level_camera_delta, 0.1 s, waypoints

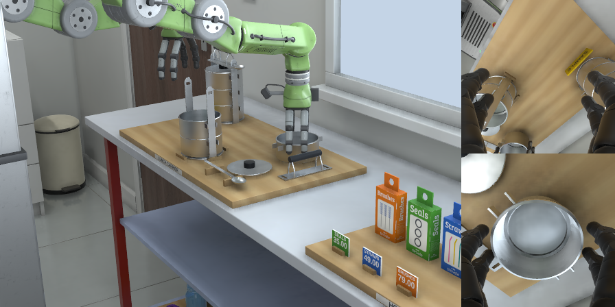R 145 614 1845, -1 100 0, 12 0 99, 120, tips 18 -68 147, 18 68 147, -18 68 147, -18 -68 147. L -159 471 2066, 0 100 0, 40 0 92, 120, tips 19 68 147, 18 -68 147, -18 -68 147, -18 68 147. Base. Camera 678, -1 33 94, 100 4 0

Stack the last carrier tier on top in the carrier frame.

R500500500500500500499t500503500i500498500m500498500r500502500 L501499500500499500499t500497500i500503500m500503500r500497500 B500500500
